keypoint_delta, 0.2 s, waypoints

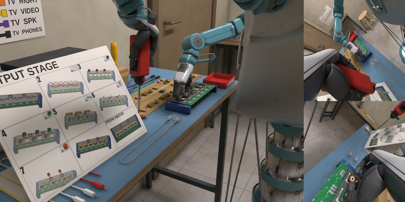R 108 418 1041, -1 100 -2, -53 -2 -85, 14, tips 18 26 106, 17 68 108, 7 44 74. L -25 206 800, -15 99 9, -51 0 -86, 34, tips 2 -15 123, 19 -62 125, 5 -66 126. Base. Camera 453, 0 37 93, 100 1 0

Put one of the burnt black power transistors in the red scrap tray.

R500501500498500497503500505t500500500i500500499m500500500 L501499500507500513491500487t510458488i501525488m500515494 B500500500
